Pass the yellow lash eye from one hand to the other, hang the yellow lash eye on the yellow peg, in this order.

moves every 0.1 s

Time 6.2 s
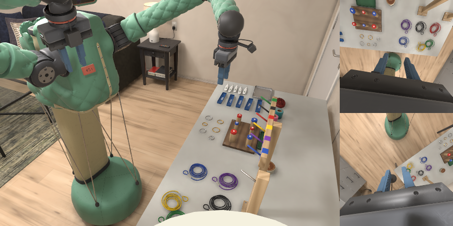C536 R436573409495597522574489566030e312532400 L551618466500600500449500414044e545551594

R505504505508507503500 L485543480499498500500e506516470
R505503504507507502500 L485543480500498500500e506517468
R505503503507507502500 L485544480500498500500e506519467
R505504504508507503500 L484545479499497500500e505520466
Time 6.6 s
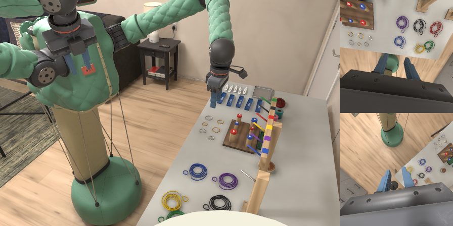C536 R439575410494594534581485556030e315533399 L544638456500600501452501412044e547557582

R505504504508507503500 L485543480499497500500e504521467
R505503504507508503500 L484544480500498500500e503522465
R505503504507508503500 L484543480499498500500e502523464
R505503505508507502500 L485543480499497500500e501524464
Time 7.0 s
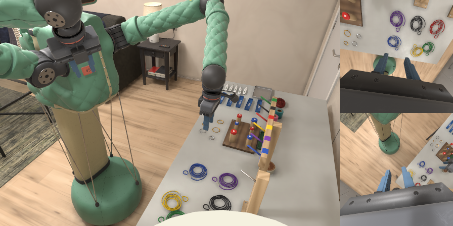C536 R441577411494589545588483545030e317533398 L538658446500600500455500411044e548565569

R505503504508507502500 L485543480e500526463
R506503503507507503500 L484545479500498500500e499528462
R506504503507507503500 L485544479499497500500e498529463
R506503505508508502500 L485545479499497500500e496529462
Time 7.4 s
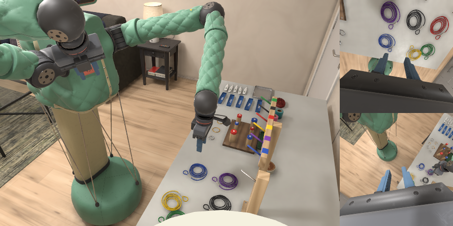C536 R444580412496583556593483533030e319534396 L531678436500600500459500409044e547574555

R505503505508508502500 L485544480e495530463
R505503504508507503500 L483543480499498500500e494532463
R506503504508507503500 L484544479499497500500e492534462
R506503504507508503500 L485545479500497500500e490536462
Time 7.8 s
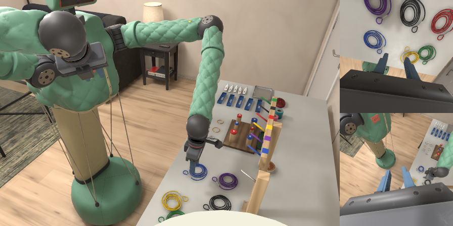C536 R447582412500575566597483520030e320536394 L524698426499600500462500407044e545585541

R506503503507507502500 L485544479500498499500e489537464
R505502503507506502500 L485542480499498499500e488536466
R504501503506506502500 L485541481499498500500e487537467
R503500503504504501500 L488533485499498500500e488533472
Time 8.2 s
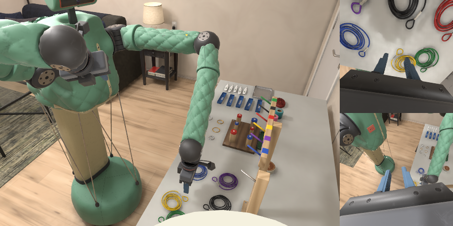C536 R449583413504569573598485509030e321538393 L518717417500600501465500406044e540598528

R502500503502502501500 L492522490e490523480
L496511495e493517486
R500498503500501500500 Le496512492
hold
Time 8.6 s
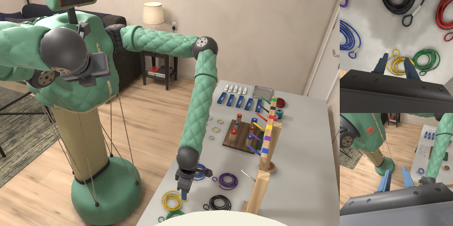C536 R449583413504568573599486507030e321538393 L516722415500600500466500406044e538603523

hold
hold
hold
hold
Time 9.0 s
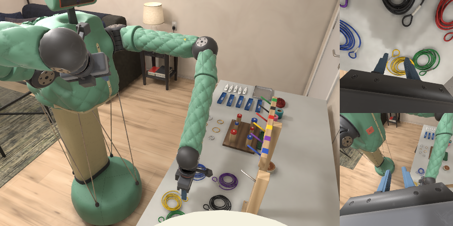C536 R449583413504568573599486507030e321538393 L516722415500600500466500406044e538603523

R500498504 L500498503
L499497503
hold
R499498502
hold
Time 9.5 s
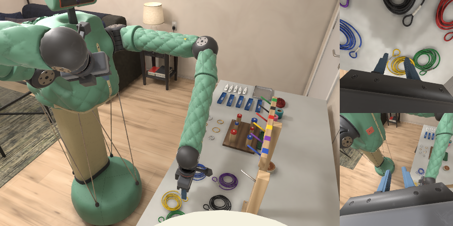C536 R449583413504568573599486507030e321538393 L516722415500600500466500406044e538602524

L500499501500499500489
L501502501500498500500
L501505501500498500500
L501509501500496500500
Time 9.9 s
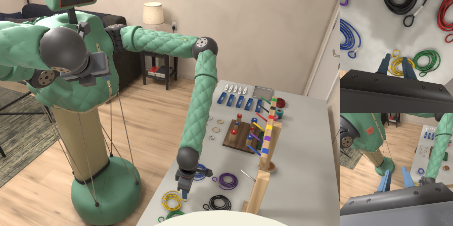C536 R449583413504568573599486507030e321538393 L517723415500600500468500405033e538604523

L501513500500495500500
L501513500
L500512501500499500500
L500509502
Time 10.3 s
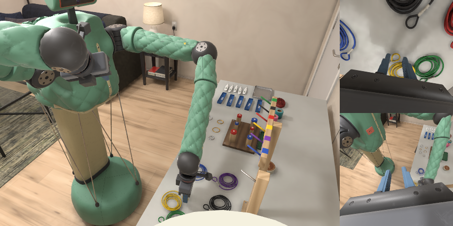C536 R449583413504568573599486507030e321538393 L517730415500600500473500404033e538608522

L500506501
L500505501
L500505501e495510492
L500503502
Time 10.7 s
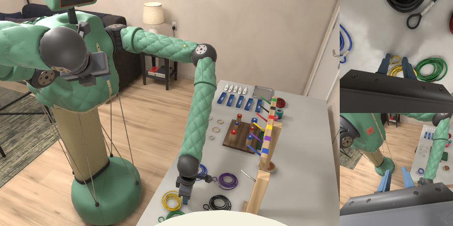C536 R449583413504568573599486507030e321538393 L517732415500600500473500404033e537610521

L500502502500500499467
hold
hold
hold
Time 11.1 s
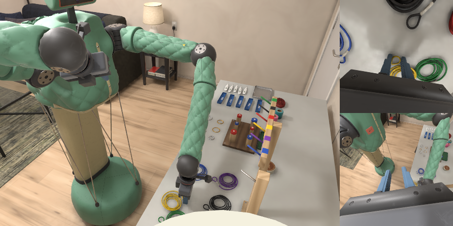C536 R449583413504568573599486507030e321538392 L517732414500600500473500404025e537610521

L500502502
hold
hold
L500500502
R501499502502501501500 L500494502
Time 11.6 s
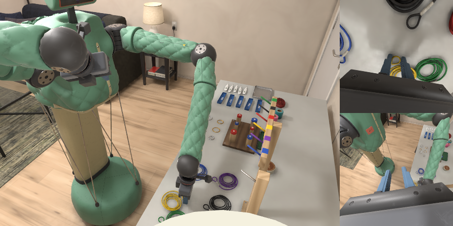C536 R449583413504568574599486507030e321538393 L517732415500600500473500404025e537610521

R503500503504503502500 L499484502499500500500
R505502504507507503500 L496469501496502502500
R507503504510509504500 L494457501492505504500e511487519
R508504503512510505500 L491451500488508506500e514487525
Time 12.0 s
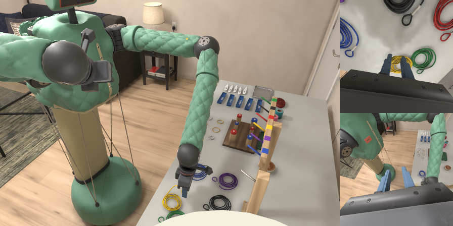C536 R453585414509558581599491495030e322540391 L515719414496600492468491406025e540603527

R509505502513511506500 L490448500486510507500e516490530
R510505502513511505500 L489448499486510508500e516496531
R511506501513511505500 L489448499486509508500e515500530
R511507500513511505500 L488448499486509508500e514503530
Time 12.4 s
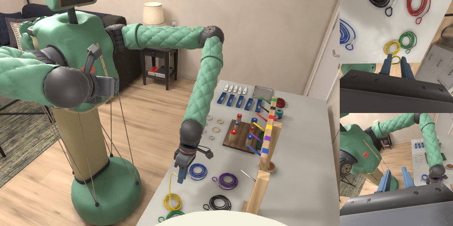C536 R457588414519542589597503478030e322545388 L510696414483595472457467416025e548597542

R510507501512511505500 L488447499485510508500e513508528
R510506501512510505500 L488447499485510507500e511511524
R511506501513511505500 L488444499485510507500e510512523
R511506500513511505500 L488446499486510508500e509518520
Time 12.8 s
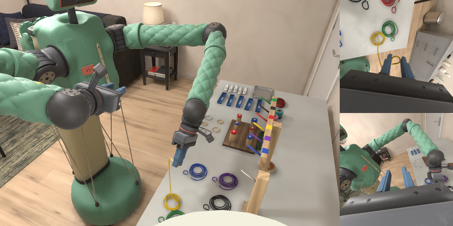C536 R462592413531527591592516464030e322550385 L505673413468584456450446433025e553597555

R511506500513511505500 L488445499486510508500e508520518
R511507500512511505500 L487446500485510507500e506520513
R511508500512511505500 L487445500485510507500e505522510
R511507500513511505500 L487445499486510508500e504525507
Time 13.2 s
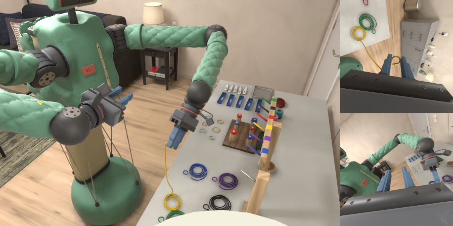C536 R467595413544512589583531454030e321555382 L500649412453569446448428454025e556602564

R512508500513511505500 L488445499486509508500e503528504
R512509499513511506500 L487444499485510508500e501527498
R512508499513511506500 L487442499485510508500e500527495
R511508499512511505500 L487443500485510508500e499528491
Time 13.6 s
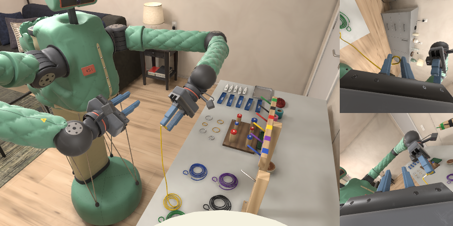C536 R473600411558500582572547449030e320561380 L495625411438551441452415478025e557611567

R511508499512511505500 L487444500485510508500e497526487
R512509500512511505500 L487445500485510508500e495528481
R511507499511510504500 L488448500487509507500e494523479
R508506499508507503500 L490461500490507505500e494517480
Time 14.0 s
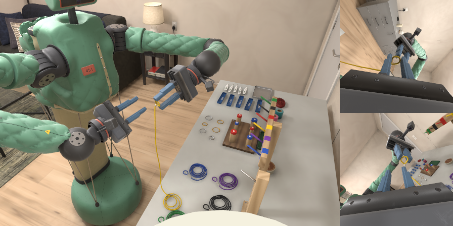C536 R478604410570491571560561449030e319567378 L490602411425532442459409503025e556619562

R504503501505504502500 L494474500493504504500
R502500502503502501500 L496486501
L498495502499501501500
hold
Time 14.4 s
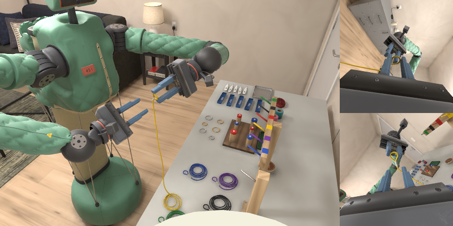C536 R479605410572489569558564450030e319569377 L489597410423527443462408508025e556621560

hold
hold
hold
R499498502
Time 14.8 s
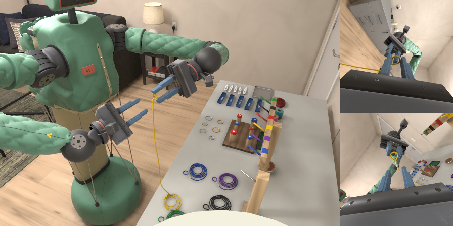C536 R479605410572489569558564450030e319569377 L489597410423527443462408508025e555621560

R499497502
hold
hold
hold
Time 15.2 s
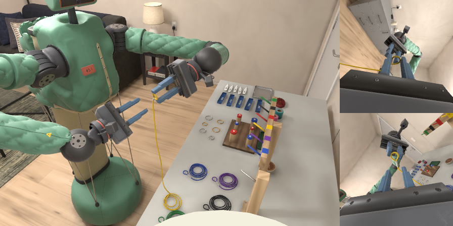C536 R479605410572489569558564450030e319569377 L489597410423527443462408508025e555621560

hold
hold
hold
hold
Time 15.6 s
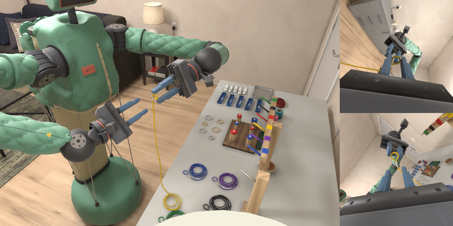C536 R479605410572489569558564450030e319569377 L489597410423527443462408508025e555621560

hold
hold
hold
hold
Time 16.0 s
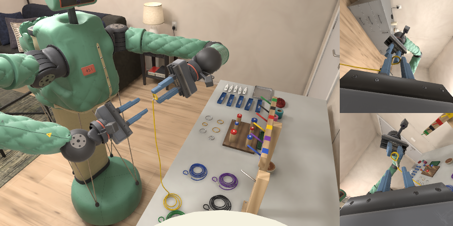C536 R479605410572489569558564450030e319569377 L489597410423527443462408508025e555621560

hold
hold
hold
hold
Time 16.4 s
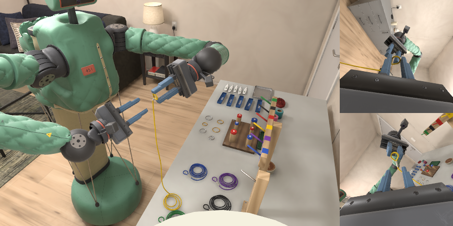C536 R479605410572489569558564450030e319569377 L489597410423527443462408508025e555621560

hold
hold
hold
hold
hold
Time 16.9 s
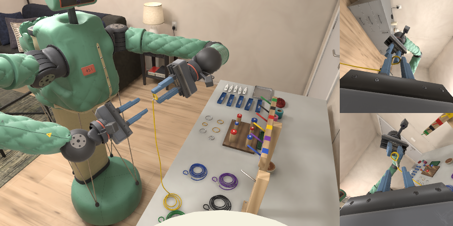C536 R479605410572489569558564450030e319569377 L489597410423527443462408508025e555621560

R505499507498502501489
R511499513497504502500
R515498517496504502500
R516498517497503501500
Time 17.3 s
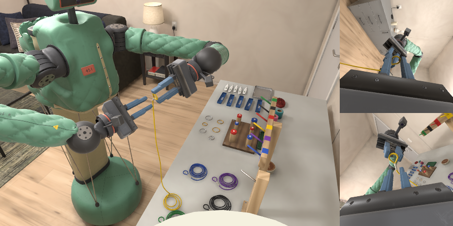C536 R484605415575494566554563444019e322566377 L489597410423527443462408508025e555621560

R513498514498502501500
R509498510
R505498506500500500500
hold
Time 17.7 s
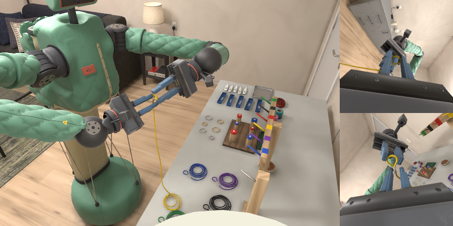C536 R488605418576494565553563443019e326565376 L489598410423527443462408508025e555621560

hold
R499497503500500500481
R499498503
hold
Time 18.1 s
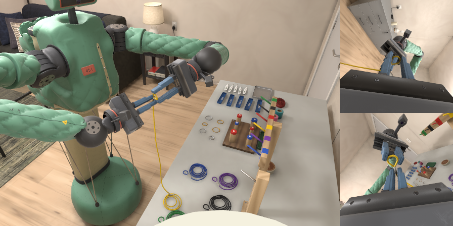C536 R488604418576494565553563443005e326565376 L489598410423527443462408508025e555621560

hold
hold
hold
hold
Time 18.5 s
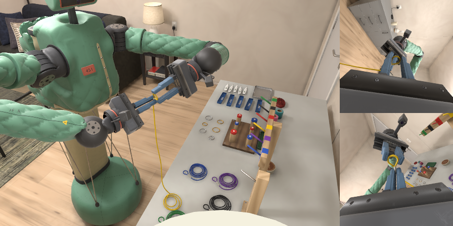C536 R488605418576494565553563443004e326565376 L489598410423527443462408508025e555621560

hold
hold
hold
hold
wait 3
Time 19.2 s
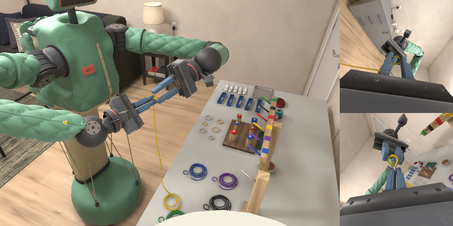C536 R488605418576494565553563443004e326565376 L489598410423527443462408508025e555621560

hold
hold
hold
L499498502500500500510
hold
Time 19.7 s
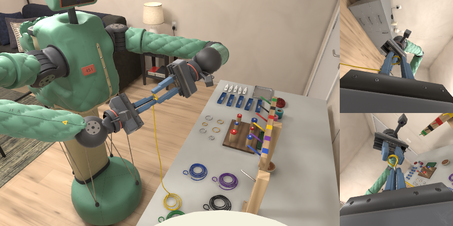C536 R488605418576494565553563443004e326565376 L489597410423527443461408508034e555621560

hold
hold
R500498502 L502498503
L507496507
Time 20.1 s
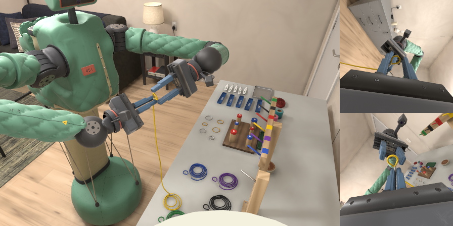C536 R488605418576494565553563443004e326565376 L489597410423527443462408508035e555621560

R502499502499500500500 L513492513
R507500501498502501500 L519484522e504497514
R516503499496505503500e521490500 L522477529
R528507496494508505500e531484500 L522471532
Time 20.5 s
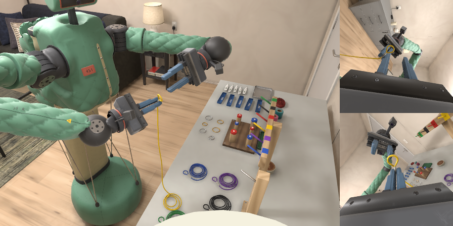C536 R493606417579499562549562438004e329563377 L498590420423527443461408508035e558619568

R537510494492510507500 L517471529
R541513492491512508500 L510478521
R543512492490513508500 L505485513
R543513491490514508500 L501492506
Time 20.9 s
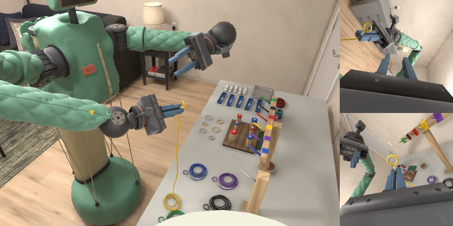C536 R512612414587516546530557423004e343557377 L502582428423527443461408508035e559615575

R542512492490513508500
R541512492490513509500
R541511493490513509500
R541510494490514508500
